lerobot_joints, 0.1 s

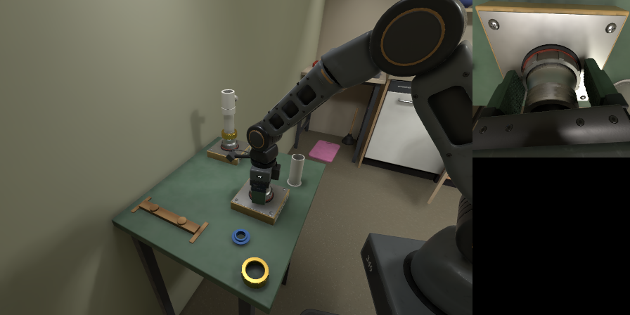R joints 30 33 107 0 40 155, 444 -221 52, -1 0 -100, -8 -100 0, 79. Torso joints 520. Camera 404 302 513, 18 -82 -55, -98 -21 -1
{"j1.pos": 29.8, "j2.pos": 33.1, "j3.pos": 107.1, "j4.pos": -0.4, "j5.pos": 40.0, "j6.pos": 155.0, "grip.pos": 84, "t1.pos": 519.7}

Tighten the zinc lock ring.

{"j1.pos": 29.8, "j2.pos": 33.0, "j3.pos": 107.2, "j4.pos": -0.6, "j5.pos": 39.8, "j6.pos": 129.9, "grip.pos": 84, "t1.pos": 519.7}
